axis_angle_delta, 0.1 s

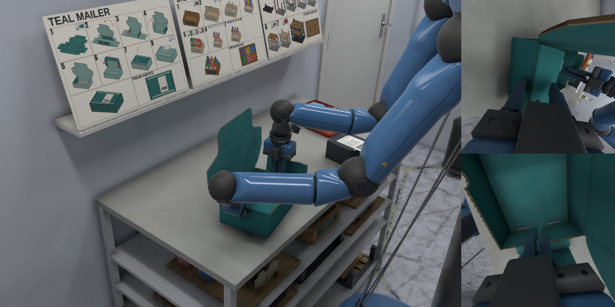R 487 -59 72, 0 -1 -100, 98 -20 0, 10. L 532 173 97, -6 -72 -69, -13 -68 72, 49. Base. Camera 259 1201 840, 26 -84 -48, -95 -30 0

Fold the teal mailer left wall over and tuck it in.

right position: 0.2 0.0 -1.4; rotation: 0.85 0.41 0.34 0.3; gripper: 1.4
left position: 0.5 -0.3 -0.5; rotation: 0.81 -0.49 0.32 6.3; gripper: 4.6
base: 0.0 0.0 0.0
